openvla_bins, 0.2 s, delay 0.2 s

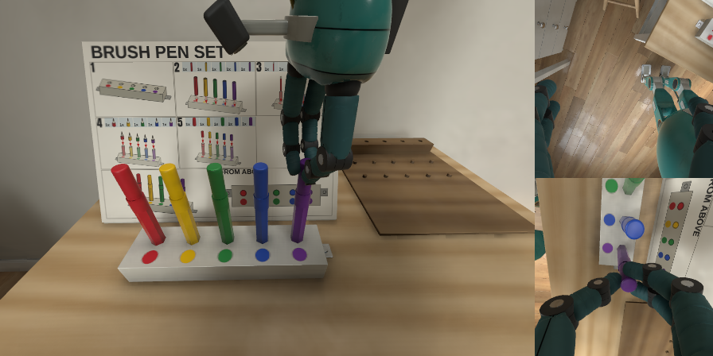R 42 -13 206, -2 77 64, -18 -63 75, 3, tips 0 -10 144, 12 7 145, -12 13 146. L -410 -86 -121, 0 80 60, 91 -25 33, 126, tips 0 75 145, 12 -74 147, -12 -74 147. Base. Head -24 37. Camera 277, 0 -80 -60

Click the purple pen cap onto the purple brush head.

128 131 130 128 128 128 0 128 128 128 128 128 128 128 128 128 128 128 128 128 128 128 255 128 128 128 128 128 128 128 128 128 128 128 128 128 128
